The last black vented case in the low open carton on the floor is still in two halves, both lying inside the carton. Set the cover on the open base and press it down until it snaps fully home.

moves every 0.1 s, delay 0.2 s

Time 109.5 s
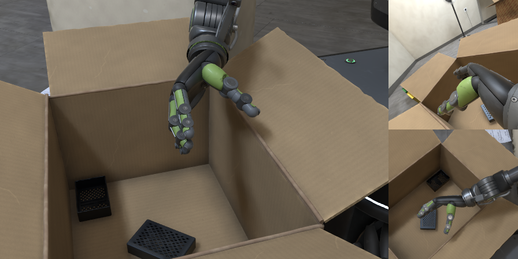C533 R508577370551538423415510449083t516498613i525600610m507602614r489602610l471598591e524515480

hold
R498502501502501502500t500505501i500498501m500499500r500498501l500498501
R495506502505503504500t501520502i500492502m500495501
R494509501506504506500t500506501i500497501m500498500
R494510503506504506500t501519500i500492502m500494501
R494510505506503506500t500491498i500503499m500500499
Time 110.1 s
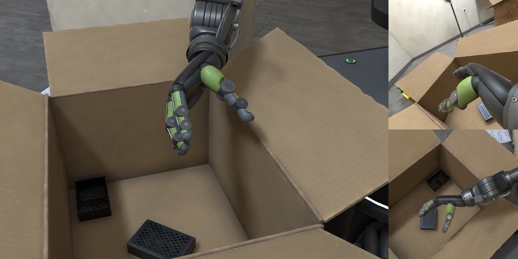C533 R506579371547543423413509452074t516507615i525596611m507600615r489600611l471596592e525517481

R492509506507504506500
R489512507509506508500
R485516510511508510500m500501500e513524505
R483517510512508511500e509518503
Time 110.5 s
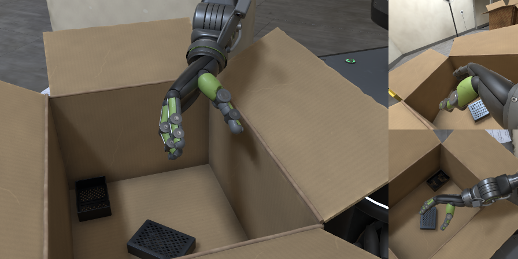C533 R503583373539555426410506457077t517505614i525597611m507598614r489600611l471595592e531531486

R482517510513508511500
R482516510514508509500
R483517511516508506500
R482517511517507505500
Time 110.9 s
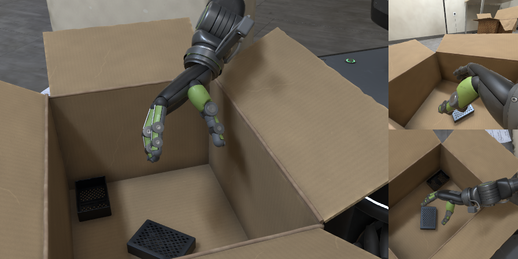C533 R495592378519574436405498469081t516501613i525598610m507599614r489600611l471595592e534539487

R482517510517506504500
R482517511517506504500
R482517511518506505500
R482517511518505505500e491508485
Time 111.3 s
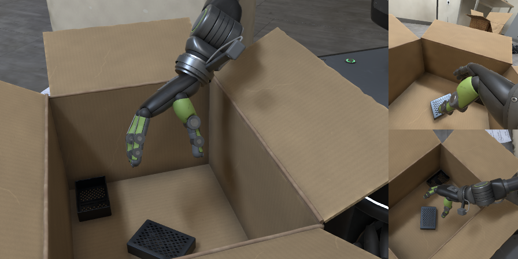C533 R488599383510587452403499477081t516501613i525598610m507599614r489600611l471595592e532540484

R482517511518504505500e491509484
R482517511518503505500e491508483
R482517511518503505500
R483519511518503505500
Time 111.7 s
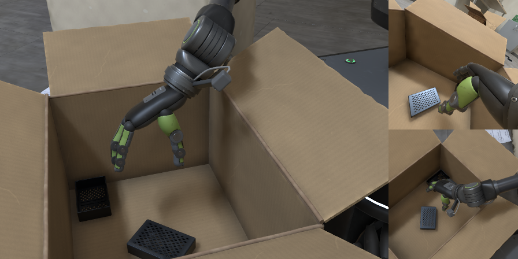C533 R478608389500598479401497484081t516501613i525598610m507599614r489600611l471595592e527544476

R483519511518502505500
R482522512517501501500
R480528514514500495500
R482530515510500491500
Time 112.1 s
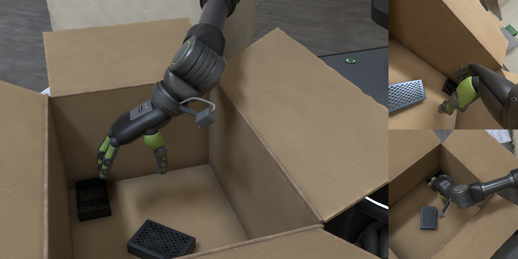C533 R471617395495600505401496486081t516501613i525598610m507599614r489600611l471595592e523546467

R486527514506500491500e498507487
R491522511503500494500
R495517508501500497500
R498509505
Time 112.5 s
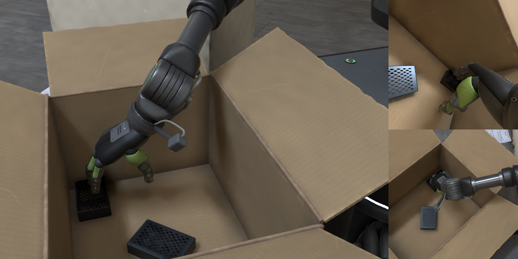C533 R465629401508598515401510486081t516501613i525598610m507599614r489600611l471595592e521549461

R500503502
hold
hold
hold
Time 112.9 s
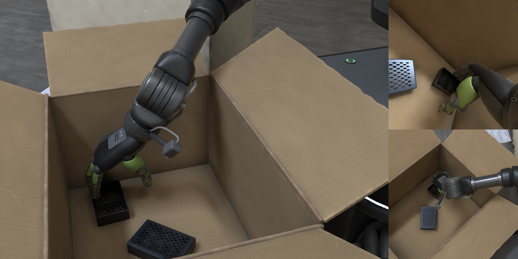C533 R464632402509598516402511486081t516501613i525598610m507599614r489600611l471595592e522549461

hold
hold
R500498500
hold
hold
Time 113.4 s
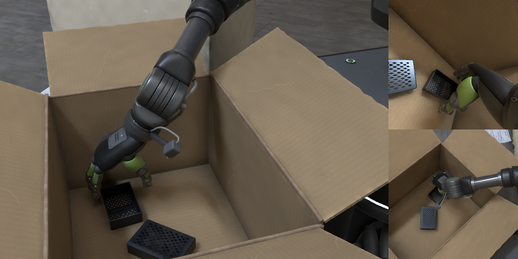C533 R464632402508598516402511486081t516501613i525598610m507599614r489600611l471595592e522549461

hold
R504497494499498500500
R508494489499495500500
R511495486499489500500
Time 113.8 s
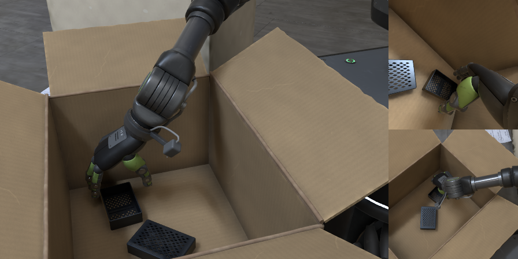C533 R465631401508599515402511485081t516501613i525598610m507599614r489600611l471595592e521549461

R512497485498485499500
R513499485497483499500
R513500485497482499500
R512500485497482499500e501501503
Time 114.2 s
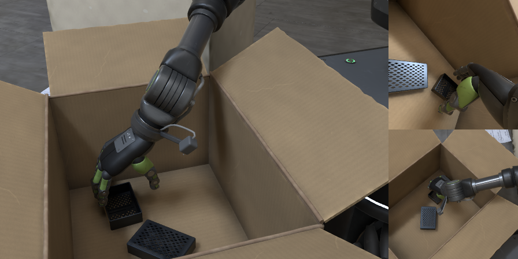C533 R470630395506599514407511466081t516501613i525598610m507599614r489600611l471595592e521548463

R512500484497483499500e501501501
R513501485497483499500
R512501485498482499500
R512502485498482499500
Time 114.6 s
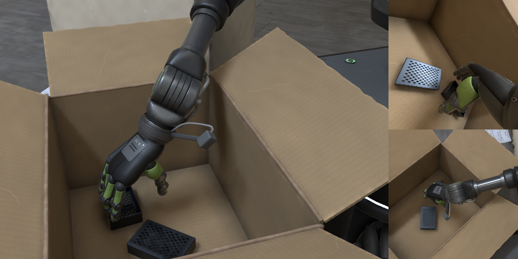C533 R474630389505599511417510445081t516501613i525598610m507599614r489600611l471595592e522548463

R512501484497483499500
R512501485497483499500e498500496
R512502486497483499500e498500495
R511503487498485499500e497499494
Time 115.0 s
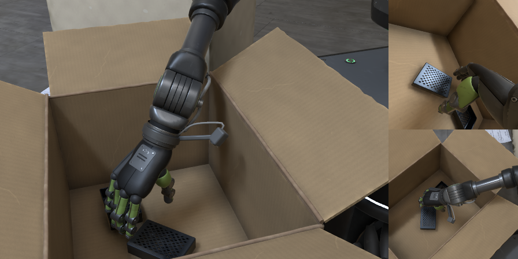C533 R480631382503600508437509423081t516501613i525598610m507599614r489600611l471595592e520547462

R508502489498488499500e495496492
R507502491499493499500e496495493
R506502493499496500500e497496494
R504501496
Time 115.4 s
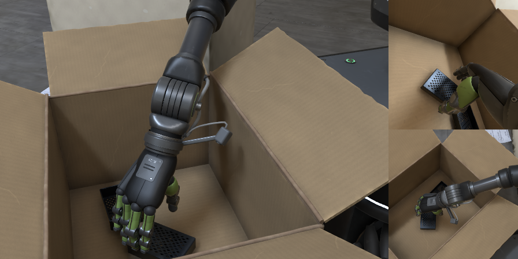C533 R484632377503600506451507413081t516501613i525598610m507599614r489600611l471595592e519545459

R501500499
hold
hold
R500511500t500506500i500498501m500495500r500495501l501499501
R499521499e498504486
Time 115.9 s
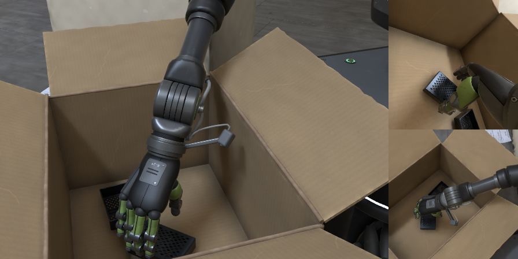C533 R485633376503600506453506412081t516501613i525598610m507599614r489600611l471595592e518545458

R500519499501500499500t500506500m500495500r500495500e497501485
R498509499t500506500i500497501m500495500r500496500l500497501e498499491
Rt500506500i500496501m500495500l500497502e499499497
Rt500505500i500496501m500495500r500496500
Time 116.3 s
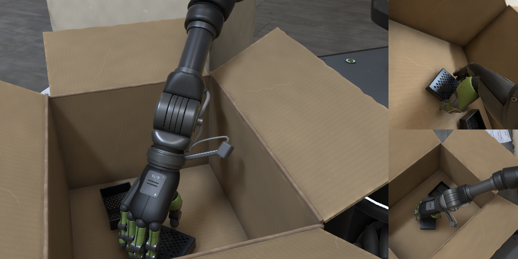C533 R485639376504600506453507412072t517507613i525596611m506594614r489594612l471594593e518546453

Rt500505500i500496501m500495500r500496500l500501500
Rt499500500m501500500l500499500
Ri500501500m500501500r500502500l500498501
Rt501519499i500494501m500496500r500499500l500494502
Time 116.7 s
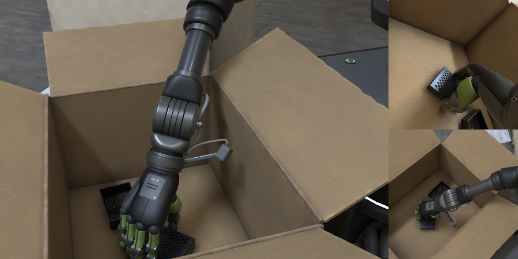C533 R484640375504600506453507412065t517510613i525592612m506590614r489590612l471592594e517546453

Rt503537493i499486502m500490500r500497500
Rt505548484i499477501m500485499r500494501
R500499500m500484499r500493501
R499493500500501501500t505546483i499476501m499482498l500499501e497493500
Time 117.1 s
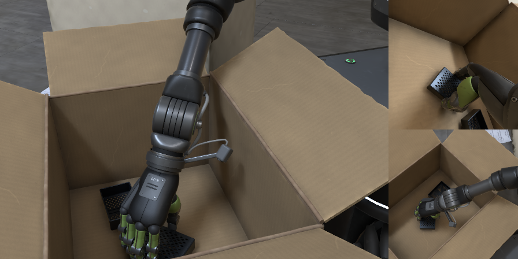C533 R484640375504600506453507412062t516513614i525591612m507591614r489591611l471587596e517546453

R497486499500502501500e495487501
R493480502499507501500
R489478507499513501500t506547483
R484480511499516502500
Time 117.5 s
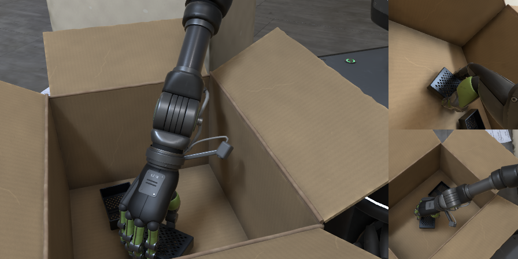C533 R483636375503600506450507414061t515513613i525590613m506590614r489590612l471586596e516542454

R482483514499516503500
R482487518499516503500
R481489520499516503500
R481492521499516502500
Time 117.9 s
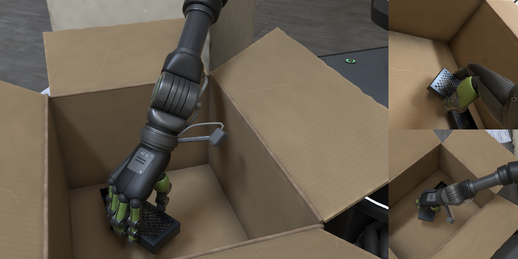C533 R477628380501600503432503427061t515512614i525590613m506590614r488590612l471585596e518541461

R483495521499516502500e506504511
R484499523499516503500
R485503524499516503500
R489505522499514502500
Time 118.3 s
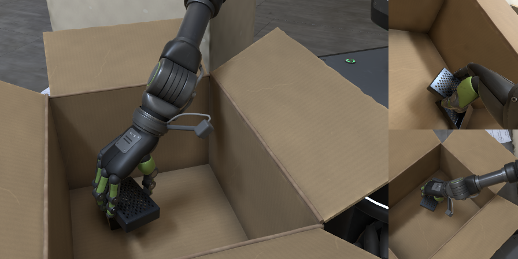C533 R470626388499600502418500443061t515512614i525590613m506590614r488590612l471585597e519542465

R493506518499511502500
R497507513500507501500t507548482i499478500m500484498r500494500
R499507509
R500504505
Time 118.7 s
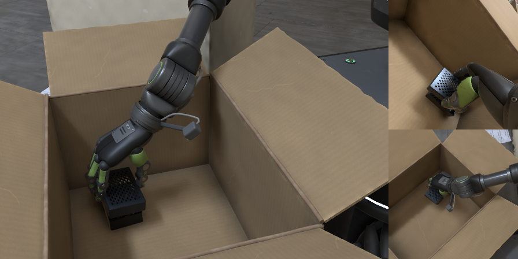C533 R465628398496600501408496462061t515512614i525590613m506590614r488590612l471585597e522544468

hold
Rm500483499r500492501
hold
hold
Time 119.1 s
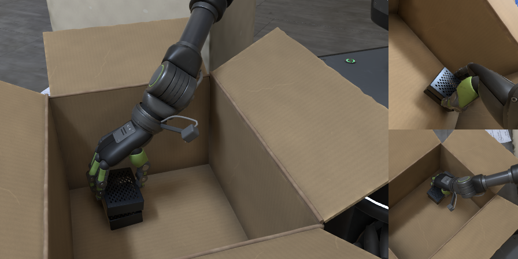C533 R465630400496600501407497463061t516513613i525590612m506590614r488590611l471585597e522544469

R501502499502500501500
R503505499
R503507499502500500500
R501507501
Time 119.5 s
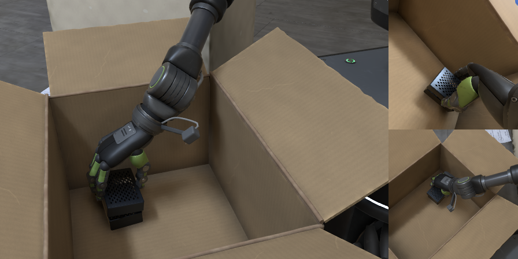C533 R465631400495600503407497463061t517513614i525590612m506590614r488590612l471585597e522545468

R499504503
R498501504
R496499502
R495499499
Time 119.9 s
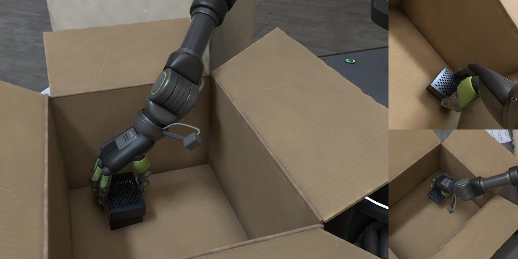C533 R465633401495600504407497463061t517513614i525590612m506590614r488590612l471585597e522545467

R495501499499500497500
R497503500499500494500e499501496
R498503500499500493500
R499503500498500494500
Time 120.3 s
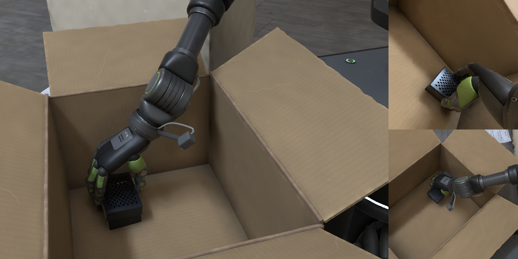C533 R463634401500600503407501463061t517513614i525590612m506590614r488590612l471585597e521545466

R498503500498500495500
R498503500499501497500
hold
R500500500500500499500
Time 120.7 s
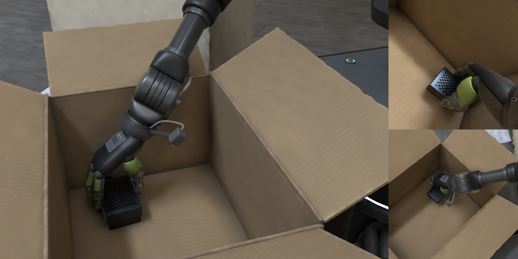C533 R463636401507600501407507463061t517513614i525590612m506590614r488590612l471585597e521545465

hold
R500499500
hold
hold
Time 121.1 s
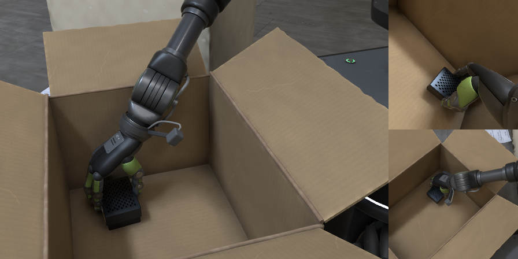C533 R463636401508600500407508463061t517513614i525590612m506590614r488590612l471585597e520545464

hold
R501500501
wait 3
R500503500
R500507500
R500509500
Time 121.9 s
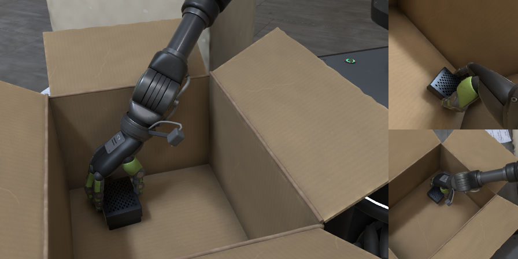C533 R463636401508600500407508463061t517513614i525590612m506590614r488590612l471585597e521545464

R500508499
R501509500
R501512501
R502515502
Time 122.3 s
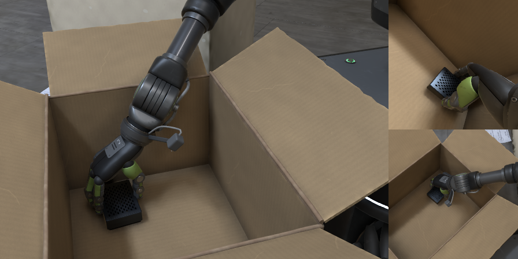C533 R463639401508600500407507463061t517513613i525590612m506590614r488590612l471585597e521546462

R503517502t505548482i499478500m500485498r500495500
hold
R504515502
R504510502m500487499r500494500
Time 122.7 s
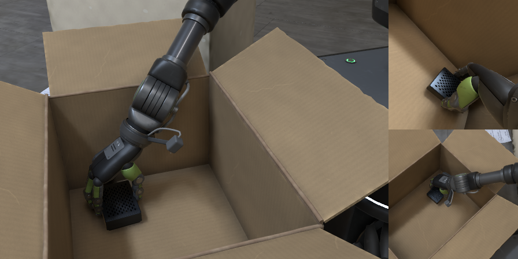C533 R462639400507600500407507463061t516511613i524587613m506588614r488588612l471585597e521547461

R504504502
R503500502
R503497502
R502493501
